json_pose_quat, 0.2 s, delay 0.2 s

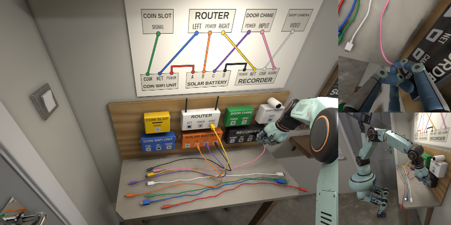R 549 -342 875, 30 0 -95, 95 0 30, 13, tips 0 28 101, 7 3 145, -7 2 145. Base. Head -8 34. Camera 69 198 1428, 82 -11 -56, -13 -99 0
{"arm": {"position": [0.549, -0.342, 0.875], "rotation": [0.109, 0.698, 0.699, 0.106], "gripper": 0.013, "thumb": [0.000, 0.028, 0.101], "index": [0.007, 0.003, 0.145], "middle": [-0.007, 0.002, 0.145]}, "base": [0.000, 0.000, 0.000], "head": [-0.132, 0.595]}

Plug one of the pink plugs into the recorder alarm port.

{"arm": {"position": [0.548, -0.341, 0.876], "rotation": [0.110, 0.699, 0.699, 0.107], "gripper": 0.023, "thumb": [0.000, 0.027, 0.100], "index": [0.014, 0.009, 0.144], "middle": [-0.011, 0.009, 0.144]}, "head": [-0.131, 0.597]}
